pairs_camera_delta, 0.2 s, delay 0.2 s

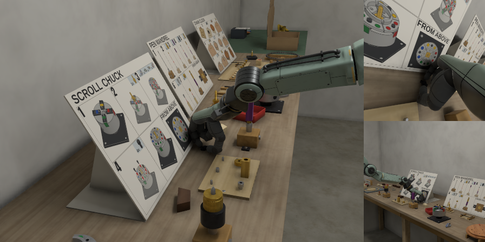R 69 83 1019, -1 91 42, -64 -33 70, 11, tips 22 35 128, 23 77 131, 8 53 89, -14 48 79. Base. Camera 468, -2 -92 -38

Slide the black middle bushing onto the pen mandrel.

position x=+0 y=+2 z=+1 rotation rx=+0.1 ry=+0.0 rz=+0.1 grip=-1 thumb thumb_x=+0 thumb_y=+0 thumb_z=+1 index index_x=+0 index_y=+0 index_z=+0 middle middle_x=-1 middle_y=+0 middle_z=+0 ring ring_x=+0 ring_y=+0 ring_z=+0 | base forward=+0 left=+0 turn_left=+0.0
